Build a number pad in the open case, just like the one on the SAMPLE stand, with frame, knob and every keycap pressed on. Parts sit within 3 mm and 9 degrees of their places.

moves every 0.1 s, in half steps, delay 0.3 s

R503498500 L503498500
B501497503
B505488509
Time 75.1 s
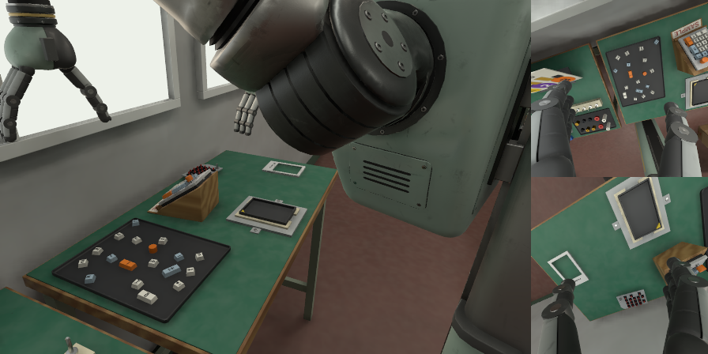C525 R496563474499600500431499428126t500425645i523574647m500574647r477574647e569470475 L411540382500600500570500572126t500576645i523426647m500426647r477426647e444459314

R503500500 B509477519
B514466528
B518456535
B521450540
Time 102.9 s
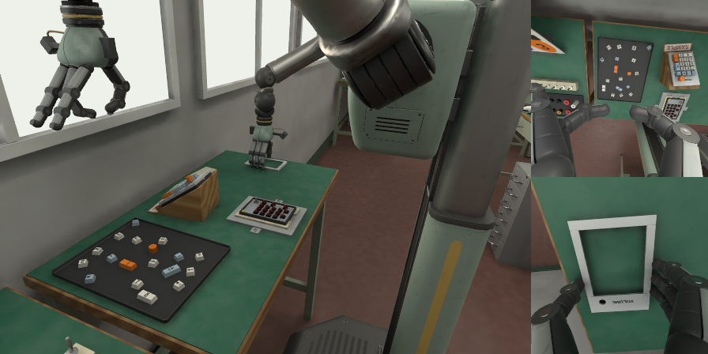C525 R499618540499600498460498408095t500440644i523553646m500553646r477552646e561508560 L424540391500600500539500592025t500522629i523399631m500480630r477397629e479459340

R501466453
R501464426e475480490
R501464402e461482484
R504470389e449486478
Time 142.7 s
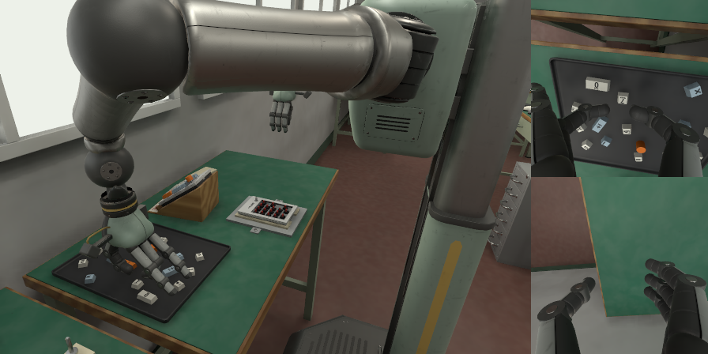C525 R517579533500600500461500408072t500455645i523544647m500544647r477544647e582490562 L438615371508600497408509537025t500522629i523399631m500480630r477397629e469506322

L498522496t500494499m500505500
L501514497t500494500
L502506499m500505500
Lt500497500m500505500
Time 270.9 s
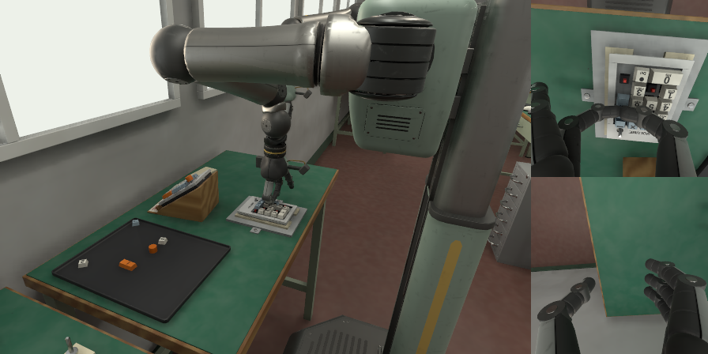C525 R517579533500600500461500408072t500455645i523544647m500544647r477544647e582490562 L508614450502600505462505408000t500508627i523403634m500495629r477404634e461513398

Li500504503r500507504
Li500502501r500507504
Li500501500r500505503
L498508492t500498501i500498499m500506499r500502501
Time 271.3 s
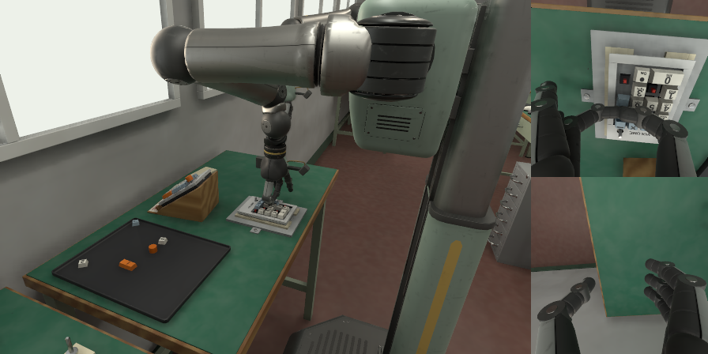C525 R517579533500600500461500408072t500455645i523544647m500544647r477544647e582490562 L508615450502600505462505408000t500508626i523411640m500495628r477412640e461514398

L490496476t500503502i500492495m500500501r500495497
L474482451t500510503i500485490m500491502r500488492
Re499500498 L452476421t500514502i500490492m500486501r500487491e475470403
L434474401502502499500m500486501r500487491e479468370
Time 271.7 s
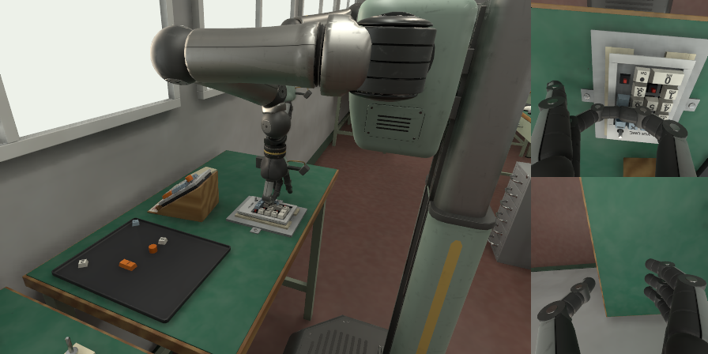C525 R517579534500600500461500408072t500455645i523544647m500544647r477544647e582490562 L508615450502600505462506408000t500507626i523416643m500495628r477418643e460514398

L422480396i500496497r500490492e488474352
L418488400i500494496m500496500r500493494e501482352
L410494404499500498500r500495496e515490353
L404496409i500495496r500497498e525492365
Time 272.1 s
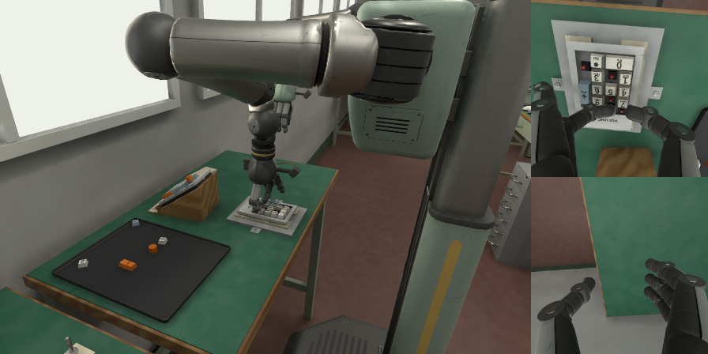C525 R517579534500600500461500408072t500455645i523544647m500544647r477544647e582490562 L498611435502600505461506408017t500518629i523406636m500484630r477405635e456508378

L400498415500500500500i500495496e531492387
L398500419502500499500e535492403
L396502424e532498424
L390504431500502500500
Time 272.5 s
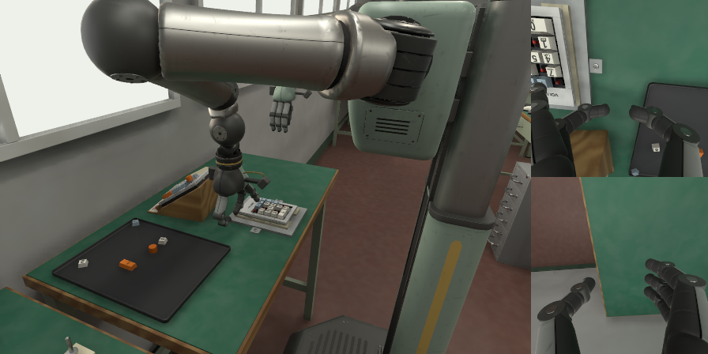C525 R517579533500600500461500408072t500455645i523544647m500544647r477544647e582490562 L478609414503600506461507408025t500522629i523401632m500480631r477397629e459506346

L388508439
L386510445
L396514455501500502500
L410516466503500501500
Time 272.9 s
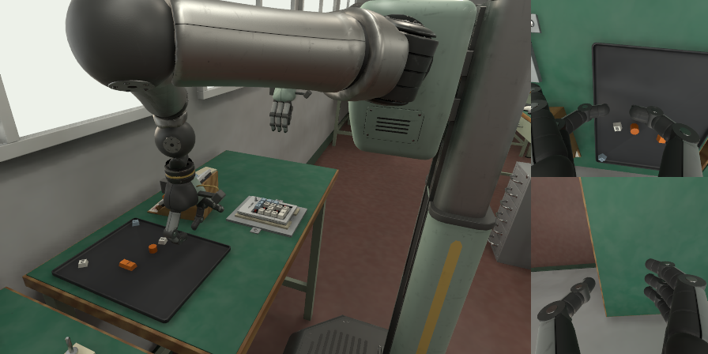C525 R517579533500600500461500408072t500455645i523544647m500544647r477544647e582490562 L455610398504600507460508409025t500522629i523397629m500480630r477397629e466505328

L436518478e488504521
L463516489
L485508496
L499502498
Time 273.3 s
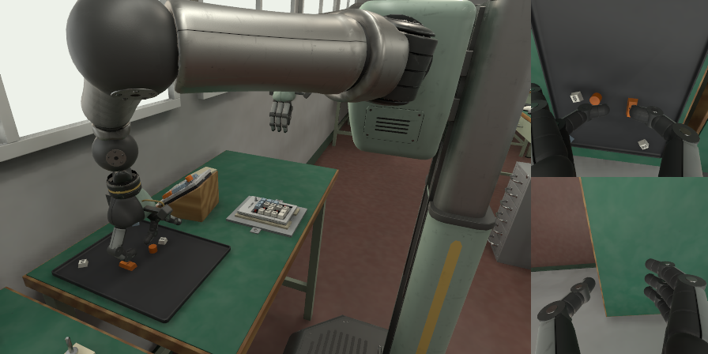C525 R517579533500600500461500408072t500455645i523544647m500544647r477544647e582490562 L431613388504600508460509409025t500522629i523397629m500480630r477397629e466507328

hold
hold
hold
hold
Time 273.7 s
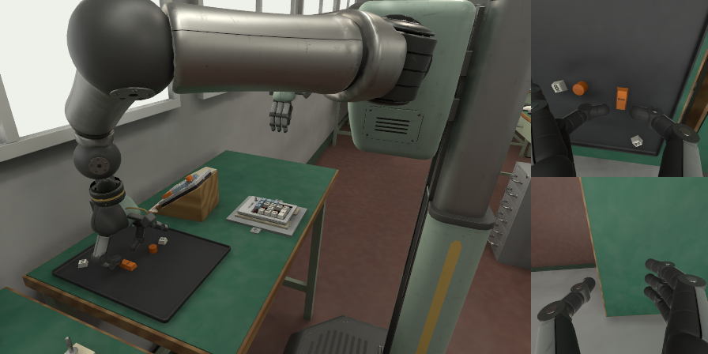C525 R517579533500600500461500408072t500455645i523544647m500544647r477544647e582490562 L426615386504600508460509409025t500522629i523397629m500480630r477397629e465507330

L503498501
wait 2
L503502501
L504512500
L504522500t500498500m500502500
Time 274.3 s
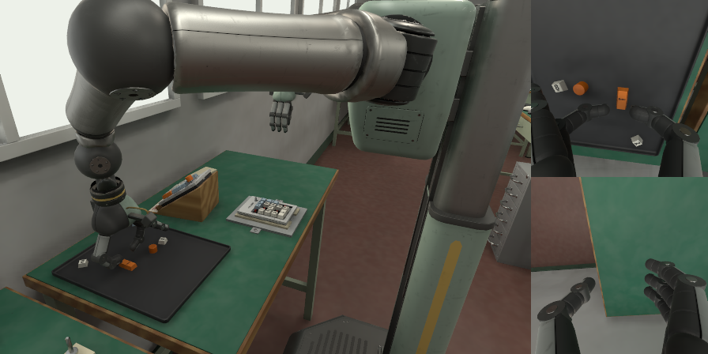C525 R517579533500600500461500408072t500455645i523544647m500544647r477544647e582490562 L426615386503600508460509409025t500522629i523397629m500480630r477397629e465507330

L502522499t500495500m500505500
L502516499t500495500
Lt500496500m500505500
Lt500497500m500505500
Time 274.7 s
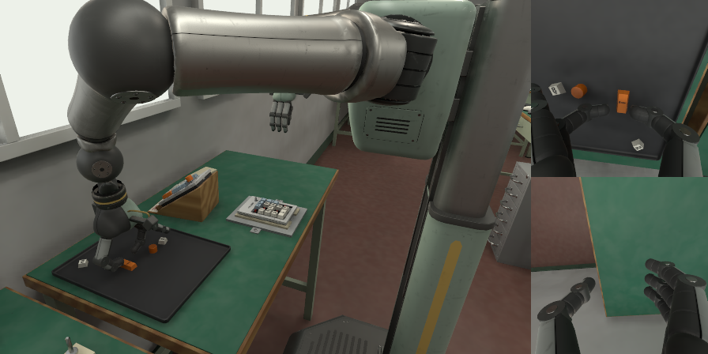C525 R517579533500600500461500408072t500455645i523544647m500544647r477544647e582490562 L427617386504600508460509409025t500522629i523397629m500480630r477397629e465508331

Lt500497500m500505500
Lt500497500m500505500
Lt500496499m500505500
Lt500496499m500505500
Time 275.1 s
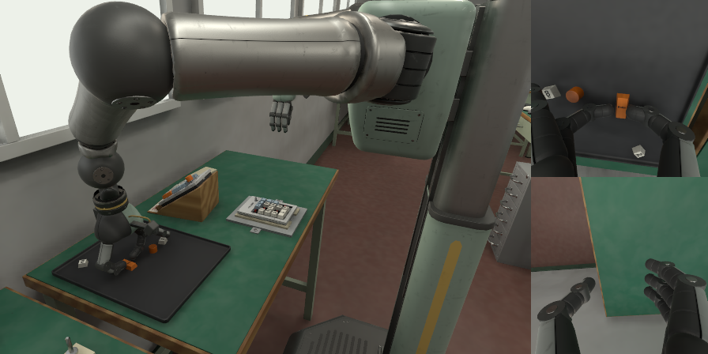C525 R517579533500600500461500408072t500455645i523544647m500544647r477544647e582490562 L427620386504600508460509409014t500517629i523397629m500486631r477397629e464509331

L502500499t500499499m500502499
Lt500498498i500502502m500505497r500502502
Lt500497497i500506505m500506496r500507506
L502498499i500508507r500508506
L504494498t500495497i500507506m500507496r500508506
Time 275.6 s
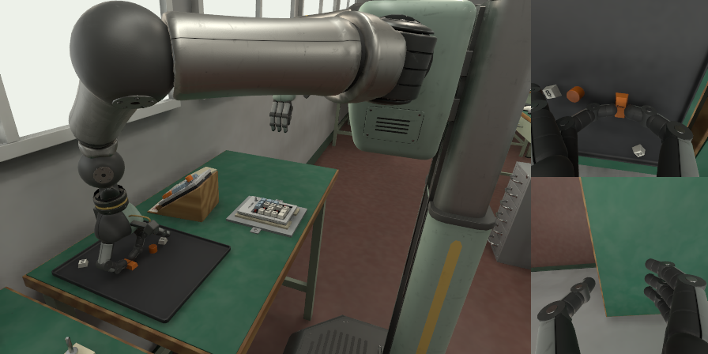C525 R517579533500600500461500408072t500455645i523544647m500544647r477544647e582490562 L427620387503600508460509409008t500515630i523397629m500489631r477397629e464509331

L508480503500504500500i500506505r500506505
L516466510500512500500i500506505r500507504
L542456526500542500500r500507504
L570454543500572500500i500504502r500507504e495466513
